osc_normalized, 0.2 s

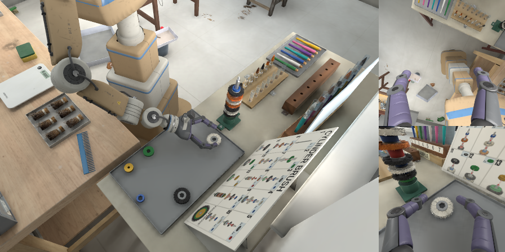R 535 -355 40, 86 31 -40, 33 -94 0, 59, tips 0 -38 146, 0 38 146. L 421 213 479, 0 0 -100, 0 -100 0, 126, tips 0 75 146, 0 -74 147. Base. Camera 622 -822 804, -20 51 -83, 93 37 1

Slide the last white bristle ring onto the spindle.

[-0.001, -0.009, -0.077, -0.003, 0.014, 0.015, 0.06, 0.000, 0.000, 0.000, 0.000, 0.000, 0.000, 0.000, 0.000, 0.000, 0.000, 0.000, 0.000, -1.00, 0.000, 0.000, 0.000, 0.000, 0.000, 0.000, 0.000, 0.000, 0.000]
